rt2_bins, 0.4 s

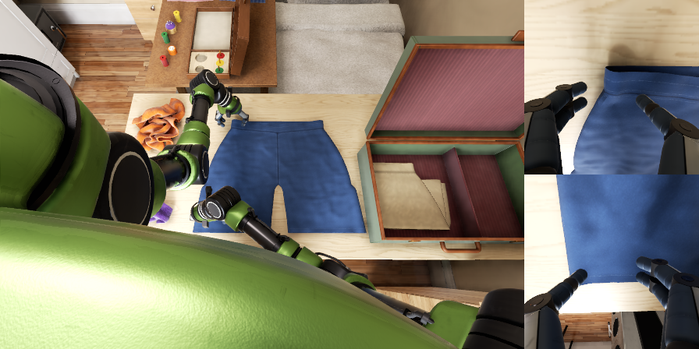R 179 249 50, 1 0 -100, 42 -91 0, 66, tips 0 -42 145, 12 41 146, -12 41 146. L 571 349 47, 1 0 -100, 29 -96 0, 66, tips 0 42 146, 12 -41 147, -12 -41 147. Base. Head 22 69. Camera 85 23 939, 33 13 -93, 37 -93 0

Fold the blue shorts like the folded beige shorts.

0 110 152 119 128 128 111 121 128 128 128 128 128 128 128 128 128 136 124 120 128 130 126 121 128 128 128 128 128 128 128 128 128 128 128 128 128 128
